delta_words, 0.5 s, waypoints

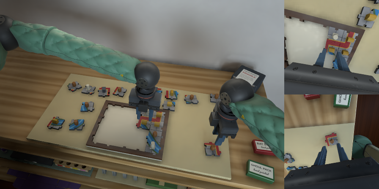R 269 636 440, 0 100 0, -6 0 -100, 34. L 21 665 550, 0 100 0, 98 0 -20, 34. Camera 733, 1 70 71, 100 -2 0

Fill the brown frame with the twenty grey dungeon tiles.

R right 0 tipaway 0 L right 20 up 10 away 90 ccw 1 close 1
